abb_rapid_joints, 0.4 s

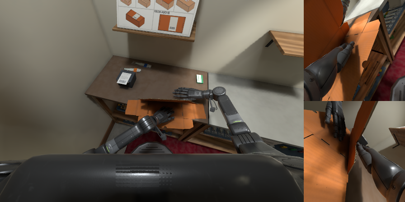R joints 20 33 -15 68 97 -70 -100, 468 -242 767, 26 35 -90, 12 91 39, 28, tips 54 105 73, 27 142 99, 4 153 101, -17 144 97, -40 121 88. L joints 7 13 -55 104 2 -54 14, 308 -76 735, 10 -9 -99, -69 71 -14, 30, tips 55 -104 75, 27 -143 98, 3 -154 101, -18 -144 99, -40 -122 85. Torso joints 334. Base. Head 0 58. Camera 65 -1 1411, 52 0 -86, 0 -100 0
T_ROB_R: MoveAbsJ [19.7,32.9,-14.9,68.5,97.4,-70.4,-99.9], vmax, fine, tool0;
T_ROB_R: g_MoveTo 27.5;
T_ROB_R: Set_thumb [53.7,105.2,73.3];
T_ROB_R: Set_index [26.6,142.0,99.0];
T_ROB_R: Set_middle [4.5,153.4,101.4];
T_ROB_R: Set_ring [-17.3,144.4,97.3];
T_ROB_R: Set_little [-39.6,121.1,87.6];
T_ROB_L: MoveAbsJ [6.9,12.5,-55.4,104.5,2.0,-53.7,13.7], vmax, fine, tool0;
T_ROB_L: g_MoveTo 29.7;
T_ROB_L: Set_thumb [55.2,-103.8,74.8];
T_ROB_L: Set_index [27.0,-142.7,97.6];
T_ROB_L: Set_middle [3.3,-154.4,100.7];
T_ROB_L: Set_ring [-17.5,-143.7,98.9];
T_ROB_L: Set_little [-40.2,-122.4,85.1];
Set_torso [334.3];
Set_base [0.0,0.0,0.0];
Set_head [0.0,58.1];

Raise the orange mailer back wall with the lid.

T_ROB_R: MoveAbsJ [12.5,34.0,-13.4,76.2,95.6,-65.6,-103.4], vmax, fine, tool0;
T_ROB_R: g_MoveTo 30.2;
T_ROB_R: Set_thumb [61.5,102.0,73.3];
T_ROB_R: Set_index [27.3,144.0,95.9];
T_ROB_R: Set_middle [4.6,153.3,101.5];
T_ROB_R: Set_little [-39.3,122.6,85.5];
T_ROB_L: MoveAbsJ [8.2,11.8,-55.9,102.8,4.2,-56.7,12.9], vmax, fine, tool0;
T_ROB_L: g_MoveTo 14.9;
T_ROB_L: Set_thumb [56.0,-103.0,75.0];
T_ROB_L: Set_index [27.0,-140.8,99.4];
T_ROB_L: Set_middle [7.3,-145.3,109.8];
T_ROB_L: Set_ring [-16.5,-141.8,100.8];
T_ROB_L: Set_little [-40.3,-122.4,85.1];
Set_base [-0.1,0.0,0.0];
